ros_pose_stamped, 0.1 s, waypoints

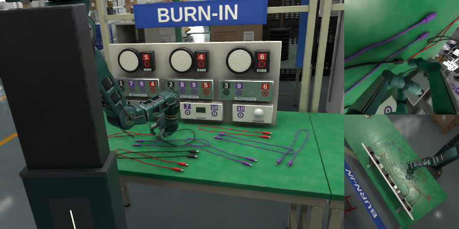R 482 -166 33, 55 45 -70, 54 45 71, 37, tips 0 30 107, 22 13 152, -22 13 152. Base. Camera -819 -360 676, 92 9 -39, 7 -100 -7
pose: {position: {x: 0.4823, y: -0.1664, z: 0.0328}, orientation: {x: 0.393, y: 0.835, z: 0.348, w: 0.164}}
gripper: {position: 0.0371}
thumb: {thumb_x: 0.0000, thumb_y: 0.0299, thumb_z: 0.1068}
index: {index_x: 0.0218, index_y: 0.0126, index_z: 0.1523}
middle: {middle_x: -0.0221, middle_y: 0.0128, middle_z: 0.1525}
base: {forward: 0.0000, left: 0.0000, turn_left: 0.000}

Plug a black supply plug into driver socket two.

pose: {position: {x: 0.4814, y: -0.1670, z: 0.0156}, orientation: {x: 0.387, y: 0.840, z: 0.345, w: 0.159}}
gripper: {position: 0.0378}
thumb: {thumb_x: 0.0000, thumb_y: 0.0297, thumb_z: 0.1063}
index: {index_x: 0.0216, index_y: 0.0126, index_z: 0.1523}
middle: {middle_x: -0.0223, middle_y: 0.0128, middle_z: 0.1524}
base: {forward: -0.0003, left: 0.0000, turn_left: 0.000}
